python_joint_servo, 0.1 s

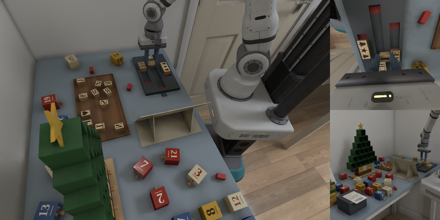R joints 18 17 128 0 35 55, 440 -120 69, 0 0 -100, 96 29 0, 29. Torso joints 434. Base. Camera 462 564 601, -11 -60 -79, -99 4 11
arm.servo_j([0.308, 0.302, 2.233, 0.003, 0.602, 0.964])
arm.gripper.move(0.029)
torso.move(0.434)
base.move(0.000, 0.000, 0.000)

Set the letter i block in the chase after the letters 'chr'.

arm.servo_j([0.337, 0.297, 2.264, -0.005, 0.579, 0.943])
arm.gripper.move(0.000)
